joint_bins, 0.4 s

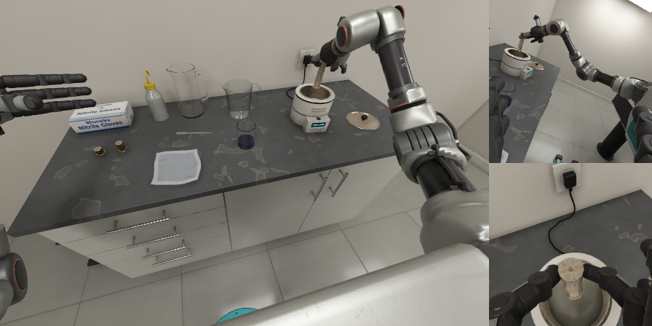R joints 64 43 -21 76 -149 81 -70, 784 -500 1142, 75 -25 -62, -32 -95 0, 18, tips 0 -18 144, 23 78 145, 0 18 146, -23 79 145. L joints 43 30 2 103 -64 87 -104, 477 198 1264, 3 -100 -7, -94 -5 35, 126, tips 0 76 145, 23 -74 147, 0 -74 147, -23 -74 147. Torso joints 686. Camera 127 -20 1415, 65 -17 -74, -25 -97 0

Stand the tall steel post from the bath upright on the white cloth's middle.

128 125 125 134 129 131 131 6 128 128 128 128 128 128 128 128 128 128 128 128 128 128 128 128 128 128 128 255 128 128 128 128 128 128 128 128 128 128 128 128 128
